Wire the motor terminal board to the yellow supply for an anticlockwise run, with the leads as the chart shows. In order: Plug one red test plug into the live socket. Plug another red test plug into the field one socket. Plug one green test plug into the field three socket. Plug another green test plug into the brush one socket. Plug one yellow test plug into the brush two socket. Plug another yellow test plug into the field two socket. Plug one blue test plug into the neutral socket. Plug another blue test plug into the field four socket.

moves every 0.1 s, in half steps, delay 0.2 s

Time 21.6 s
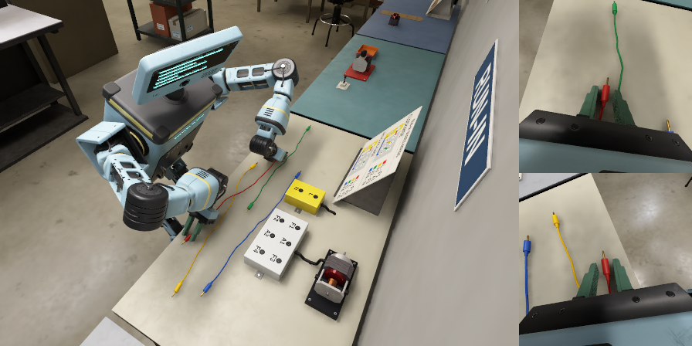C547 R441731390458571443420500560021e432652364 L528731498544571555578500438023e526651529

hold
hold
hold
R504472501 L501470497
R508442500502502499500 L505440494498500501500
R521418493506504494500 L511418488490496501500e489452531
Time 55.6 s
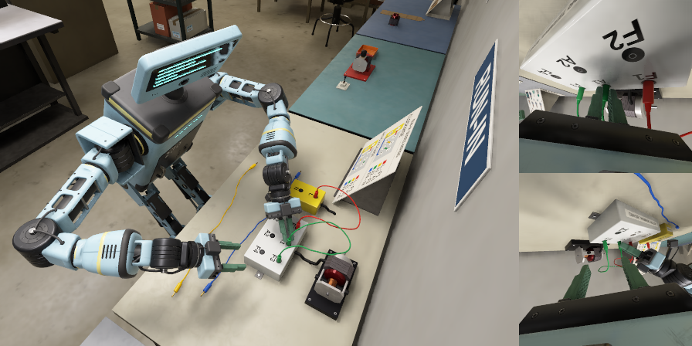C547 R489702357583550524473499596056e367672348 L527718381521568429596499527011e514659493

L501500502
L500498500
hold
hold
L500498500500500500519
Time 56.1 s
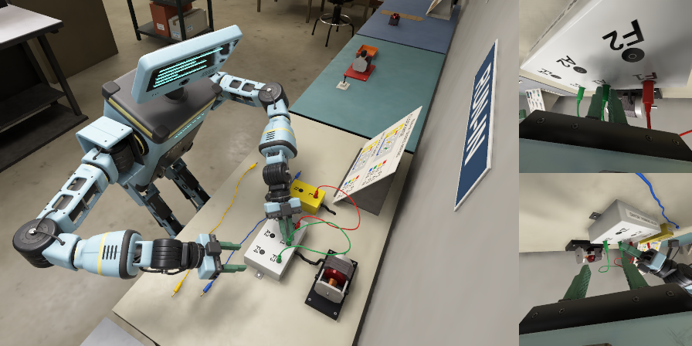C547 R489703357583550524473499596056e367671348 L527718381521568429596499527011e514657493

hold
L500500500
hold
R500500500499498503500 L501500502
R498494501494496508500 L498488513
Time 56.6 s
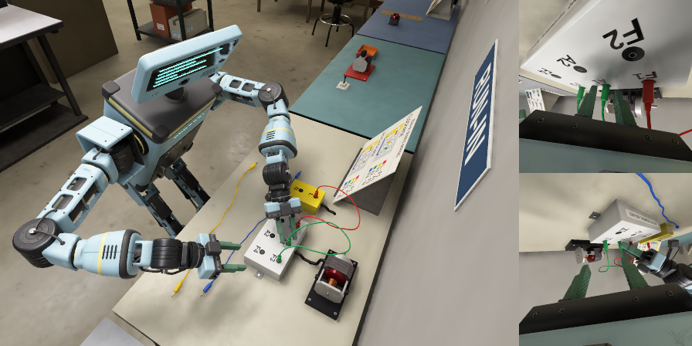C547 R489703357583550524473499596056e367671348 L527718381521568429596499527030e514657493

R497488499488494514500 L493474525
R493482498483492520500 L491462537508502498500
R487482498480490523500 L488456542515506495500
R480484496477490526500 L487452544523512495500
R475486495477488528500 L487454546530514495500e493452517
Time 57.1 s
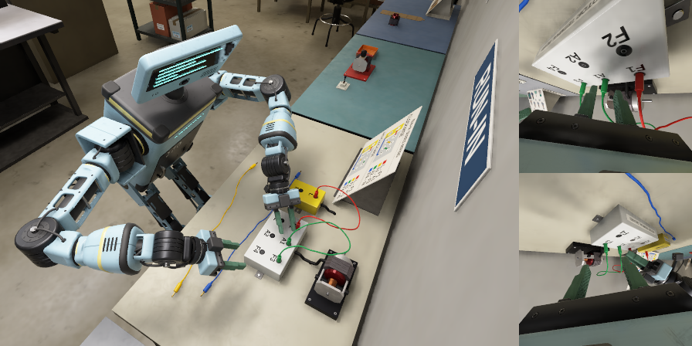C547 R488699356573564522466506594056e371669348 L526710388521571432597496525030e516650499

R473488494477488528500e518474498 L485456547534516494500e493470504
R468492493477490526500 L483460547533518492500e489464506
R464496492477490526500 L485462553533518492500
R462498493477488526500 L484460555533516492500
R460502492477488528500 L481472560536514493500
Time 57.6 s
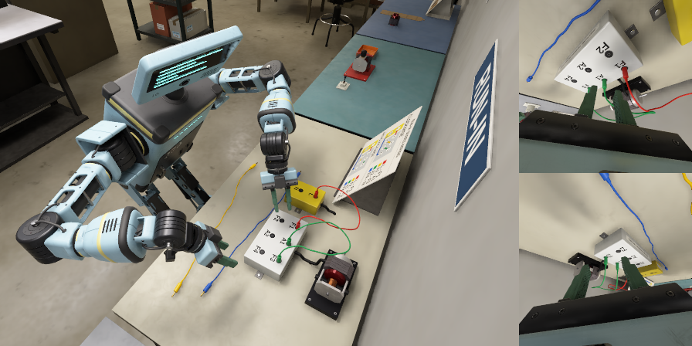C547 R478696354550586511452517586056e375662348 L521697403518588455598483506030e514638504

R459502490477490526500 L480474563536516493500
R455508491479490526500 L480478569533516492500
R453510490479488527500 L477482574533516492503e488466516
R453514490477488528500 L475488579533516492500e487464519
R455516491477490526500 L476494583535514491506
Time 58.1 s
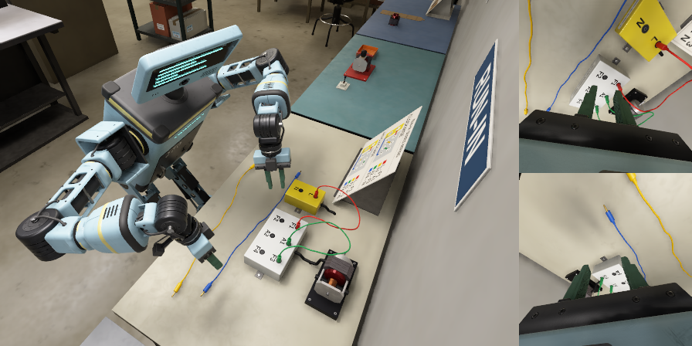C547 R467697351529596498440520577056e376660348 L516690420519596479597478487031e511630508

R455520491477490526500 L475502587536514493500e500486521
R455522489477490528500 L474508590534516494505e509500522
R455524491477488528500 L472516593536516493500e517512522
R458528492477488526500 L471522593535516491504e517516515
R462530491479490526500 L472532591533516492500e511506513
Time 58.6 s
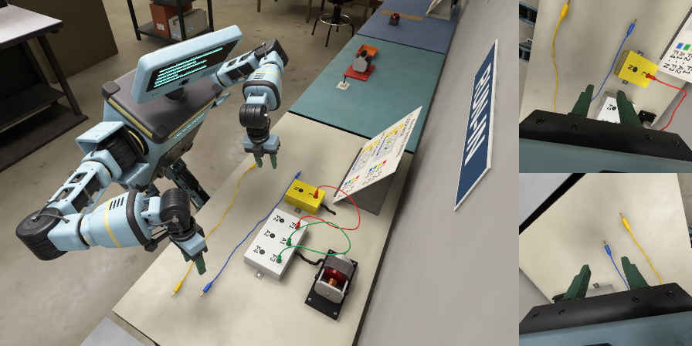C547 R455703349505597478427519566056e377660348 L508691444525596507591478466042e512627514

R462534491479490527500 L472540591533514492505
R466538492477488528500 L473546586535514491500
R470540493477488526500 L475554579536514493504
R473544494477490526500 L477564572534516494500
R477546495477490526500 L481570565534516494500e496524459
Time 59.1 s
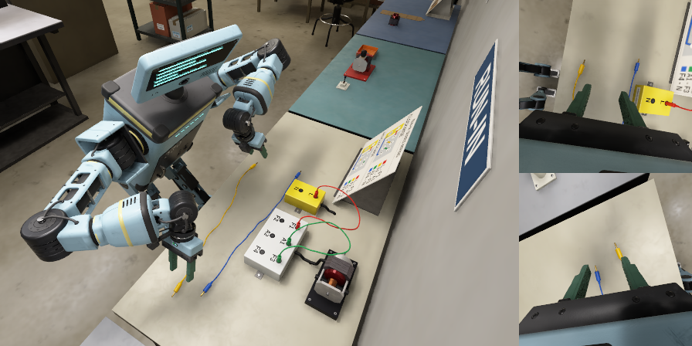C547 R445712346486589457416512553056e379661347 L501702468536588531583485447055e513628515

R482550497477490526500 L485580553533514492500e493534444
R488550495479490526500 L487584538533514492500e494546433
R493542498484492522500 L492572521527512494500
R497530499488494514500 L497554509518508497500
R500516500494496506500 L499530504508504498500
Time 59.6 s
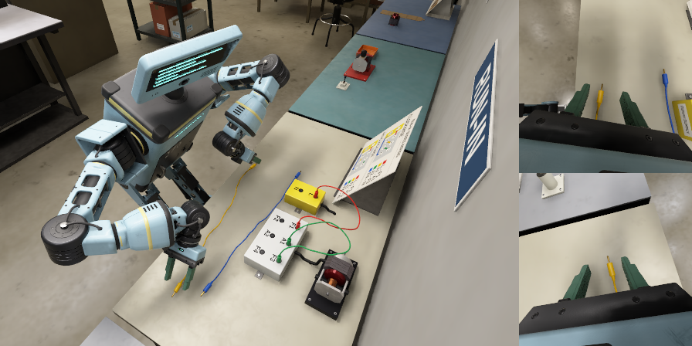C547 R440725345471574439410501544056e389665347 L497723480547573550574498433055e512639500

L498510501502502499500
R500500500500500500500
hold
R500500500
hold
R499504503500498500471 L500504500500496500472
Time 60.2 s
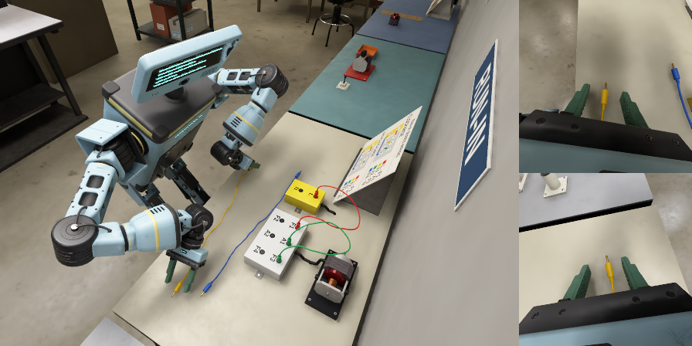C547 R440727345470571436409500542056e391666347 L496727480548571552573500432055e511642497

R496512508500496500500 L501510496500490500500
R496518508500496500500 L500516494500488500500
R499518503 L499516496
R500514500 L500514500
R500508500 L500510500
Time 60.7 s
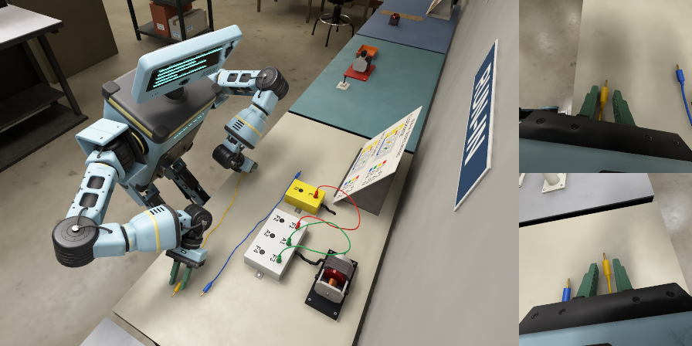C547 R440730346472571435408500540027e391667347 L496730479545571555577500437027e512645496

R500506500 L500506500
hold
hold
R500498500500500500473 L500500500500500500473
hold
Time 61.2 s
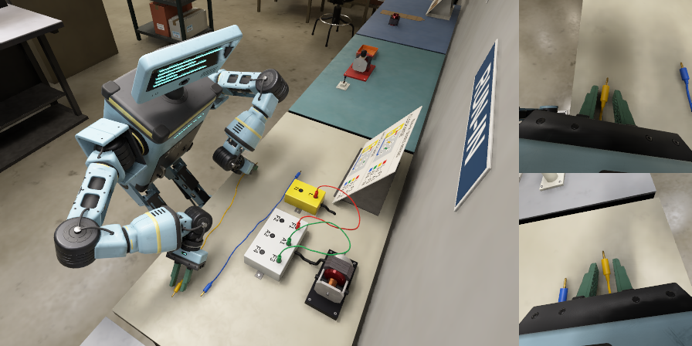C547 R440731346472571435408500540027e391668347 L496731480545571555577500437027e512646496

hold
hold
hold
hold
R501474502 L501472497
R505444503e494472500 L503442495
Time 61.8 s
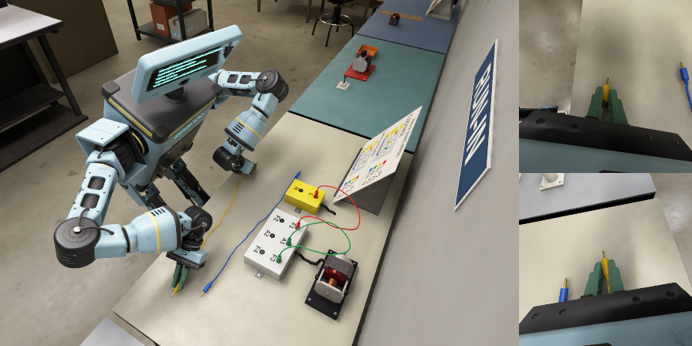C547 R440731346472571435408500540011e391667347 L496731480545571555577500437011e512646496

R511418501505502494500 L510420493492496502500
R520406498509506489500e485438507 L522408489487494504500e502436560
R530406495514510485500e490432509 L536408482480490504500e503440568
R539410492515510483500e497452509 L547412475477488505500
R546422488515510483500e504468507 L557424469477488505500
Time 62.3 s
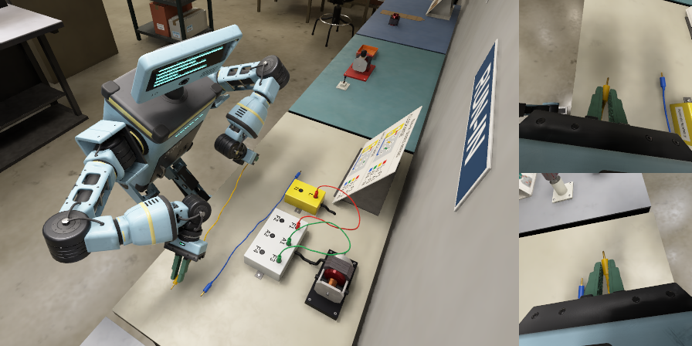C547 R443712346474576440410504543011e388655348 L500712477542576550579497439011e512631509

R553432483515510483500e515472508 L567434466477488505500
R563440480517510480500 L578442463476488503500
R567452479517510480500 L584454459476488503500
R573464477515510481500 L587464456475486506500e510508518
R576474476515510481500 L590474453475486506500e510512505
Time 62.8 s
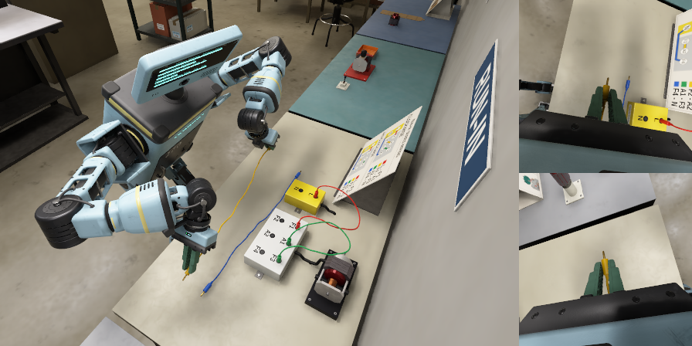C547 R458693342483588455416511553011e393648350 L518693468532587536587488451011e515628522

R581480479516512478500 L593484448475486506500e510520493
R583488484518512478500 L589490443473484506500
R584494493518514478500 L579496437473482506500
R583498503520516477500 L566500431471480507500
R576502522522516476500e542504512 L544504427468482506500
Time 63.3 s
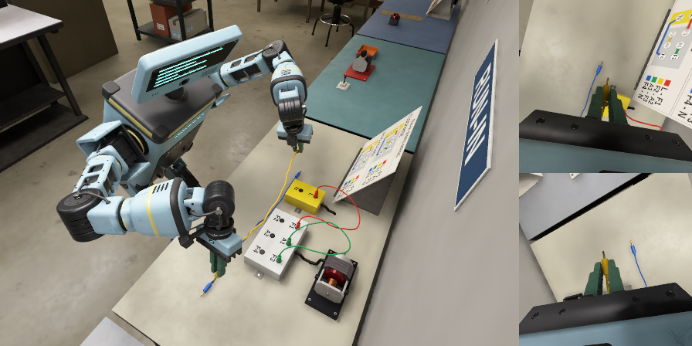C547 R482687337498597474427516566011e407646353 L545687453521596516594485471011e518634520

R569504539521514474500 L521506426466484506500
R560504557521512473500 L496506426466486504500e500512485
R550506566523512472500 L477508427465488503500e502508493
R544508572523514472500 L463508428465488503500e504508499
R539512576523514474500 L455512430466486504500e505510503
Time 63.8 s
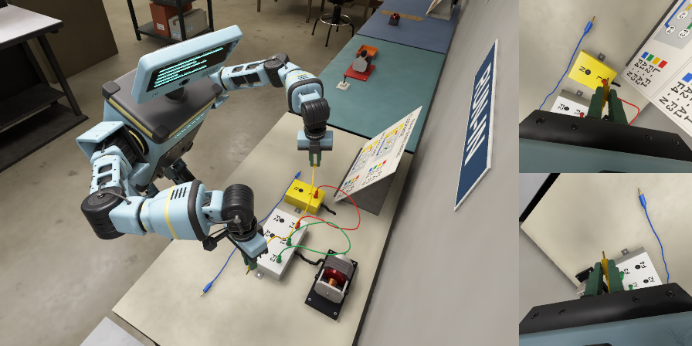C547 R499688347516598491439517577011e414649355 L550688436516598492598484488011e518639513

R535512577523512474500 L454514433464486507500e508512504
R530516575523512474500 L452516435464486507500e508514504
R526518569523514474500 L452518442466486504500e508514504
R520522565523514474500 L454522447466486504500e507512510
R517524560521514474500 L456524453466484506500
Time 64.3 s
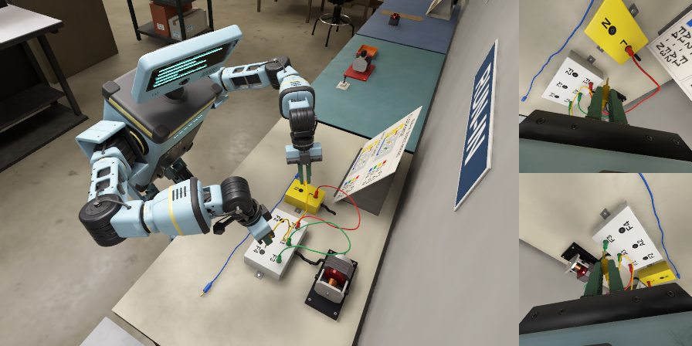C547 R509693369542590508456513589011e411654352 L537692416515590460599487508011e520643514

R513530555521512474500 L458526461467484508500
R507536550523512474500 L460532466466486506500
R503542543522512476500 L464538473468486506500
R500550534515510483500 L471546482477490507500
R497554524510504491500 L480550490487494504500
